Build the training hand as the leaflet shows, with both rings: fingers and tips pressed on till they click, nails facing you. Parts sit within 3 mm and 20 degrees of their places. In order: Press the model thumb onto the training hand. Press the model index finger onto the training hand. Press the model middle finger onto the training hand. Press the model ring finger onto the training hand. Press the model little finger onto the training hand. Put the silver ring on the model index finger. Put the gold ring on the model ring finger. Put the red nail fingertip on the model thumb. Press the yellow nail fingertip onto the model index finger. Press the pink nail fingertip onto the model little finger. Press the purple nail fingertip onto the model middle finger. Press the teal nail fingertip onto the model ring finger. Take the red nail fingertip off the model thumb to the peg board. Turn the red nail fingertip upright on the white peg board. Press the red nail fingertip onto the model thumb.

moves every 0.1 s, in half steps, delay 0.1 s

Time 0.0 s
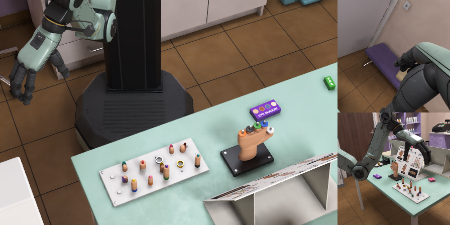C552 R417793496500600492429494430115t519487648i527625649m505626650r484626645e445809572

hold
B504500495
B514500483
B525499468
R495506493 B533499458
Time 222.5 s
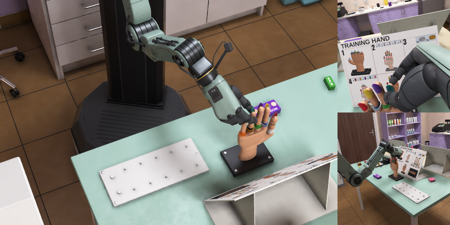C552 R562828499571571507509500400011t520534648i521575650m508554576r487551569e480836590

Rm499499509r500499506
Rt500502500i500499500m499501505r500499506
hold
Rm500500503
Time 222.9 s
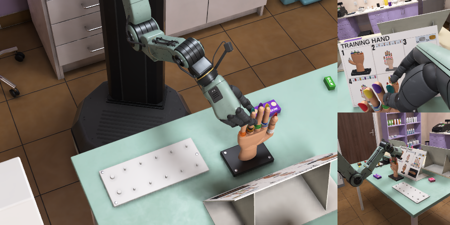C552 R562828499571571507509500400013t520533648i521579650m508553586r487549578e480836590

Rm500500502
R496492500m500500502
R490480501m500500502
R480472503
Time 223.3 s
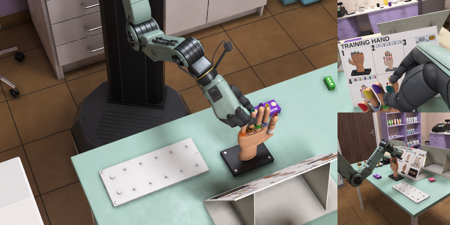C552 R561826500571571507509500400013t520534648i521578650m508553589r487549579e480836589

R472470506
R463478514
R457490524500500500500
R454500529
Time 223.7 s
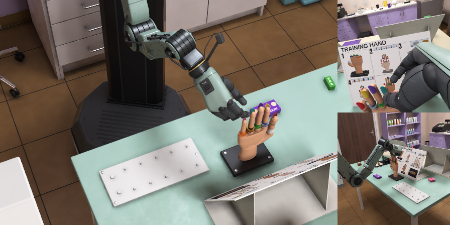C552 R553822503571571506508500400012t520534648i521578650m508553590r487549579e477837591

R456506532500502500500
R460508528
R465506524
R469502518
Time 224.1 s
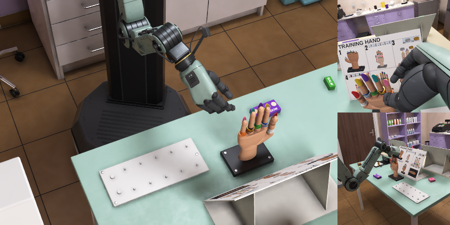C552 R544823509571570505507500400012t520534648i521578650m508553590r487549579e472840597

R473500514
R481498511
R492498506
hold
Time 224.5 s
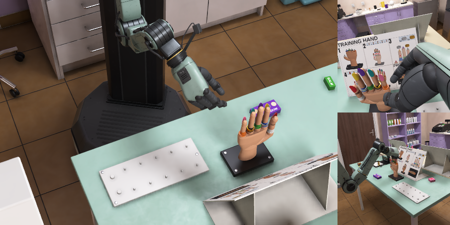C552 R539822511571570505507500400012t520534648i521578650m508553590r487549579e470841600

hold
hold
R504486500t499498501i499502500
R512470501
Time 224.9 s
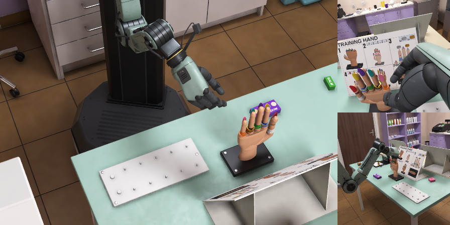C552 R539822511571571505507500400012t520534648i521578650m508553590r487549579e470841599

R526466501500498504500t500498500
R540468500500498508500i500501500
R550474499499496518500
R554478501498494528500
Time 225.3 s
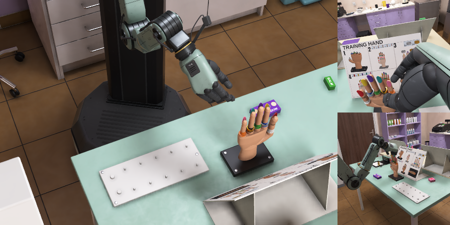C552 R547815511565575506509500400016t520532648i520580650m508553590r487549579e477837591

R554484501496492534500
R550488501494490534500
R548492501494492534500
R548496501494492534500
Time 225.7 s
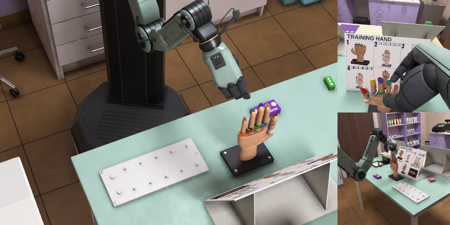C552 R558813511544590507515500401016t520531648i520580650m508553590r487549579e492828582

R550498501494492534500
R550502501494492534500
R548506501492492534500
R546508501492492534500
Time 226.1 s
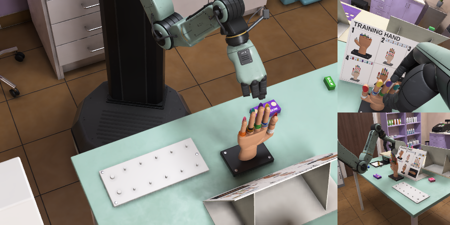C552 R568814511518598504522500402016t520531648i520580650m508553590r487549579e505820580

R546510501492492534500
R546514501490492533500
R544520501488492531500
R542524500488490531500
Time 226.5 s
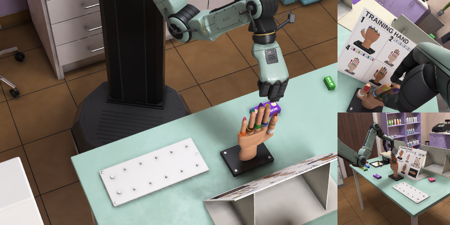C552 R577817511492600498528501404016t520531648i520580650m508553590r487549579e517813582

R538530500488490531500
R532534500488492531500
R526538499488492531500
R522540499486492531500
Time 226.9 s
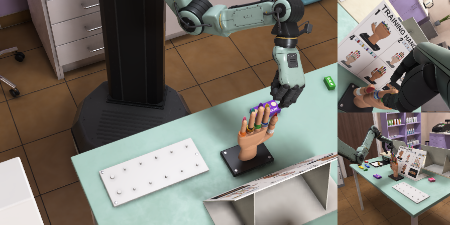C552 R583824511467594489534501406016t520531648i520580650m508553590r487549579e524809586

R516546499486492529500
R508550498488492527500
R500550496491492522500
R494548496493496512500
